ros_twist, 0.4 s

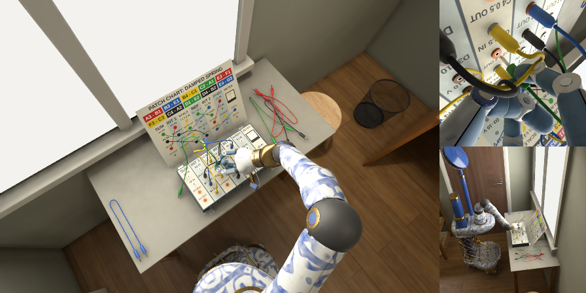R 489 -195 92, 47 61 -64, 39 50 77, 18, tips 0 28 102, 8 6 146, -10 6 147. Base. Camera 264 -21 995, 30 -22 -93, -58 -81 1

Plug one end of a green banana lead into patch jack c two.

twist: {linear: {x: -0.002, y: -0.003, z: -0.005}, angular: {x: 0.00, y: 0.00, z: 0.00}}
gripper: {position: 0.020}
thumb: {thumb_x: 0.000, thumb_y: 0.000, thumb_z: 0.000}
index: {index_x: 0.000, index_y: 0.000, index_z: 0.000}
middle: {middle_x: 0.000, middle_y: 0.000, middle_z: 0.000}
cmd_vel: {linear: {x: 0.000, y: 0.000}, angular: {z: 0.000}}
